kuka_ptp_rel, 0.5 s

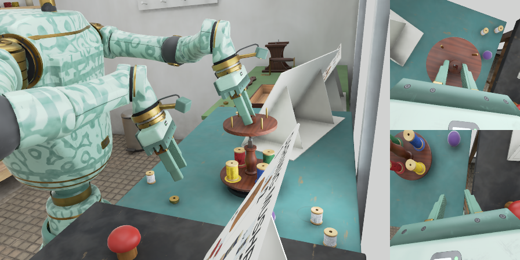R joints 86 63 -89 136 89 -97 -76, 422 -241 137, 35 1 -94, 0 -100 -1, 44. L joints 87 -9 -69 62 89 -111 -94, 583 -97 197, 34 -8 -94, -24 -97 -1, 29. Torso joints 307. Base. Camera 554 -850 472, -13 92 -37, 99 11 -9

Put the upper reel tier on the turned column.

R: PTP_REL {A1 -0.04, A2 0.09, A3 0.02, A4 0.01, A5 -0.04, A6 0.08, A7 -0.09}
L: PTP_REL {A1 -2.61, A2 -0.07, A3 -1.25, A4 -0.67, A5 -3.44, A6 3.39, A7 -1.67}
L: GRIP(23.0)
